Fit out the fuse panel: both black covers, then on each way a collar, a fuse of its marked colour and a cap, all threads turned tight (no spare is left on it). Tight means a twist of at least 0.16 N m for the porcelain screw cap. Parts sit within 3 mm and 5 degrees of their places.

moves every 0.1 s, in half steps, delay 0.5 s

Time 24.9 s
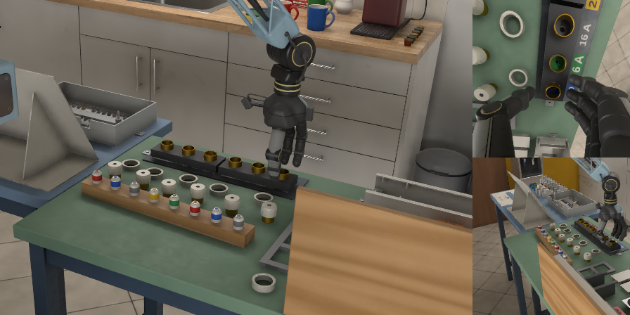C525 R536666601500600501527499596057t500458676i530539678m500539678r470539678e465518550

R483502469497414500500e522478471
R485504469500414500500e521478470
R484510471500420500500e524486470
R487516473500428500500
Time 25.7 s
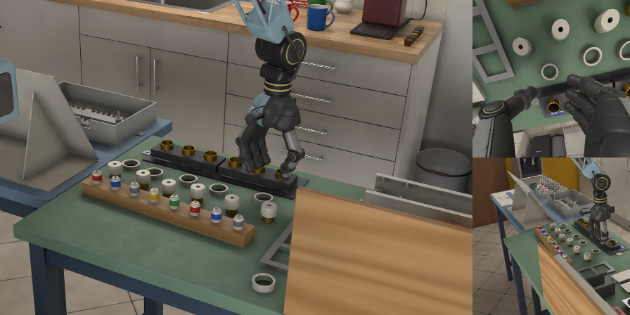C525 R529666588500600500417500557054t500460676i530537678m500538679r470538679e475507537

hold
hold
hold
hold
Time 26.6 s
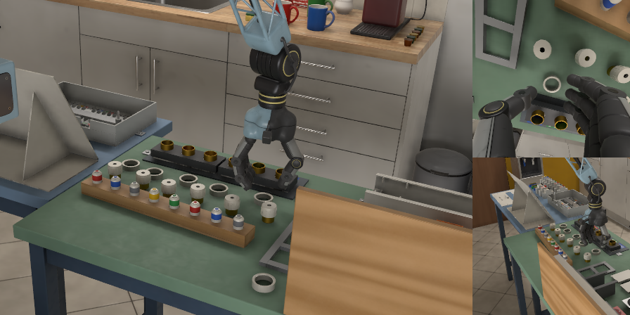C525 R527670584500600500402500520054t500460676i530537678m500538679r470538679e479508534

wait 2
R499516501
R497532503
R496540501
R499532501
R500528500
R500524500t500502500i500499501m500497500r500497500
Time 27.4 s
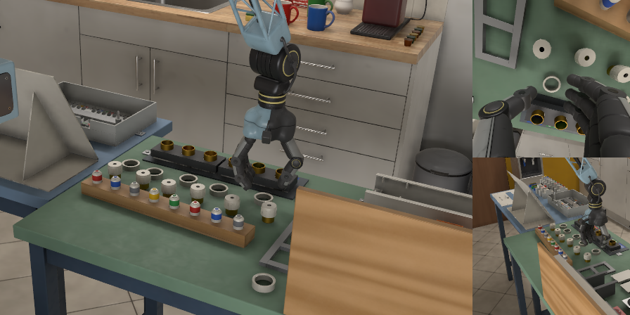C525 R527670584500600500402500520054t500460676i530537678m500538679r470538679e479509534

R500516500t500506500i500495501m500494500r500494500
Rt500509499i500492500m500491499r500491499
Rt500506500i500494500m500494500r500494500
Rt500505500i500494500m500494500r500494500
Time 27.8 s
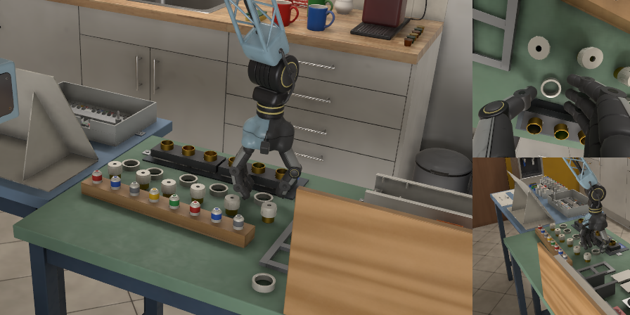C525 R526678584500600500402500520054t500460676i530537678m500538679r470538679e480515535

Rt500499500i500495500m500499500r500495500
Rt500502499i500499499m500498499r500499499
R500498500t500505499i500500499m500497499r500499499
R500484500t500509498i500499499m500495499r500499499
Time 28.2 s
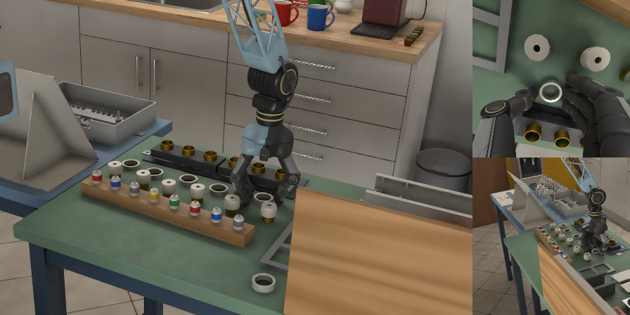C525 R526680584500600500402500520042t500466676i530532678m500532678r470531678e480517535

R500464503500504500500
R499442510500522500500i500497500m500493499r500498500
R497432520500542500500m500492498r500498500
R496444530499562501500m500491498r500498500e457466530
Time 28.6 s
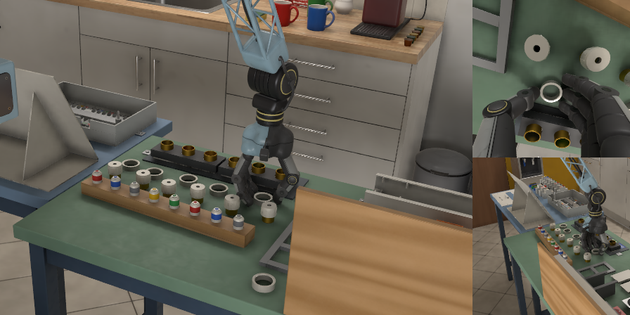C525 R526680584500600500402500520041t500467676i530528678m500531678r470527678e480516535

R496464535499578501500t500507499i500499500
R496482541500584500500i500499500r500499500
R498488540500586500500
R496496538500586500500
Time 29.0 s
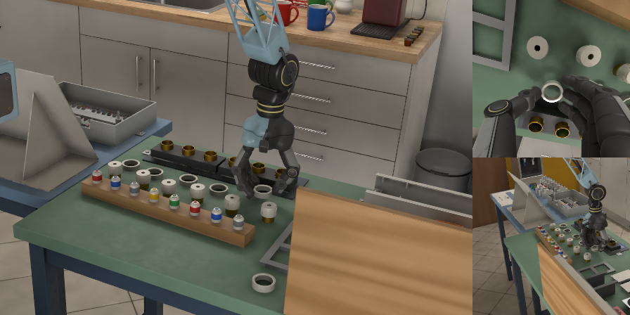C525 R526670586500600500406500535039t500470676i530526677m500532679r470525677e477508536

R495498540500584500500
R495502540500584500500
R496500538500584500500t500507498i500499500m500490498r500499500
R498500537500578500500
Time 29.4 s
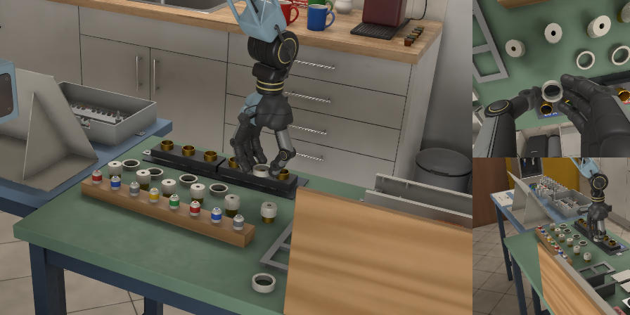C525 R525665593500600500436500577039t500470676i530525677m500532679r470524677e468508544

R496502533500570500500e465528533
R496506524500554500500
R499508516501536499500
R500508508501518499500
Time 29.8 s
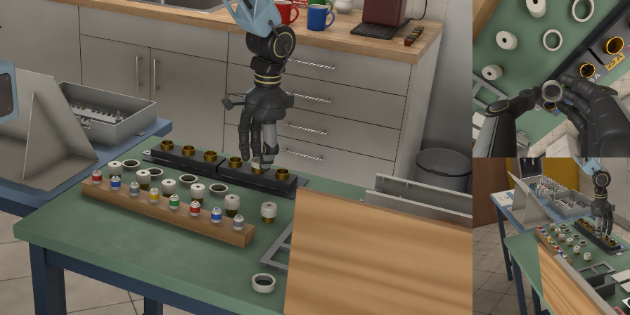C525 R525665601500600500493500600039t500470676i530525677m500532679r470524677e460513552

R501504504500508500500
R499504501500504500500
hold
hold
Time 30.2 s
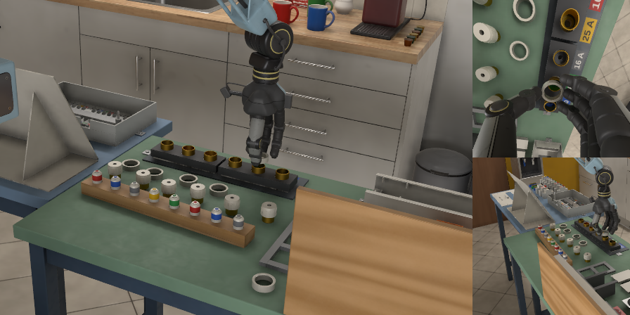C525 R524666608500600500540500592039t500470676i530524677m500533679r470523677e455518558

hold
hold
R500502500
R501506499
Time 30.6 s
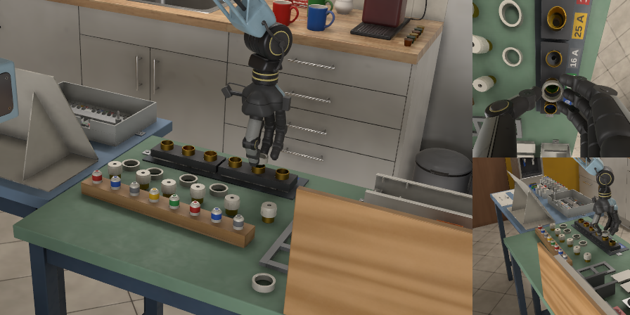C525 R524667608500600500544500590039t500470676i530524677m500533679r470523677e455519558

R501510499
R500510500
R500510500
R500510500
R500510500
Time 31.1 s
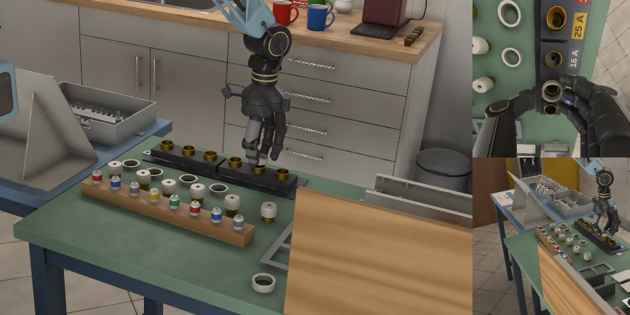C525 R524667608500600500544500590039t500470676i530524677m500533679r470523677e455519558

R500510500
R500510500
R500510500
R501512499
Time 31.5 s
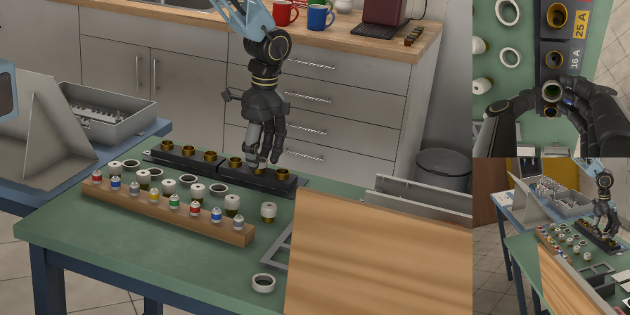C525 R524669608500600500544500590039t500470676i530524677m500533679r470523677e455521558

R501512499
R499508499
R500504500
R500500500
